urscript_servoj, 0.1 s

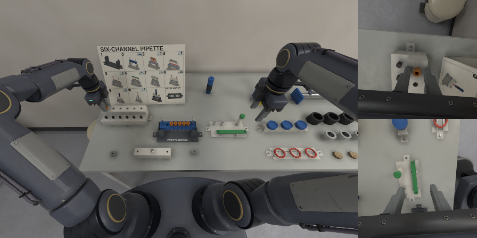R joints -5 -5 -12 106 -21 77 -87, 341 -331 977, 1 0 -100, -100 9 -1, 50. L joints 18 35 17 80 -32 68 -87, 530 311 855, 0 0 -100, 100 -9 0, 26. Torso joints 403. Base. Head -6 55. Camera 44 -7 1406, 56 -6 -82, -10 -100 0
servoj([-0.0845, -0.0793, -0.2054, 1.8436, -0.3705, 1.3400, -1.5247]) # right
rq_move(139) # right
servoj([0.3204, 0.6044, 0.2994, 1.3986, -0.5617, 1.1932, -1.5130]) # left
rq_move(195) # left
set_torso([0.403])
set_base([0.000, 0.000, 0.0000])
set_head([-0.0981, 0.9659])

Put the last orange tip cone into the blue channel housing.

servoj([0.3203, 0.6043, 0.2991, 1.3982, -0.5614, 1.1944, -1.5132]) # left
rq_move(230) # left
set_base([0.000, 0.000, 0.0005])
set_head([-0.0970, 0.9658])
